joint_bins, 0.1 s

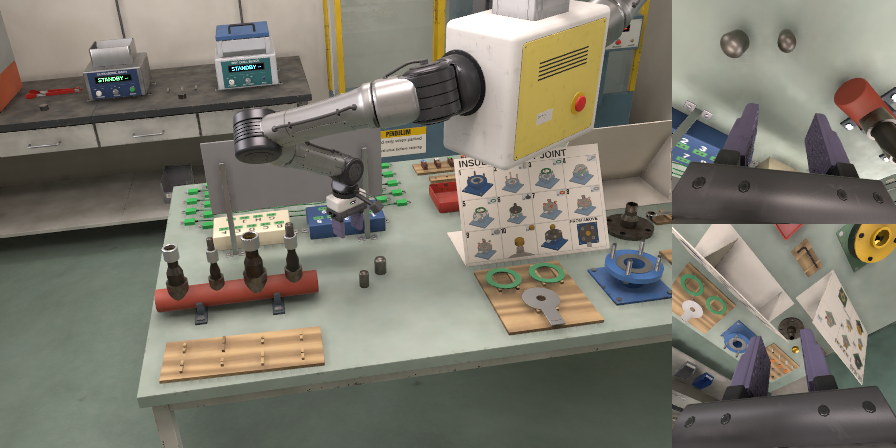R joints 17 117 -16 135 -69 74 2, 299 -420 530, 0 0 -100, 52 -85 0, 34. L joints 73 42 -121 114 57 -59 85, 371 200 164, 0 0 -100, -1 100 0, 50. Torso joints 560. Base. Camera -836 1116 1045, 70 -51 -50, -61 -79 -6

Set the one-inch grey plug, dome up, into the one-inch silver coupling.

128 128 128 128 128 128 128 91 119 118 129 121 122 128 135 135 128 128 128 128
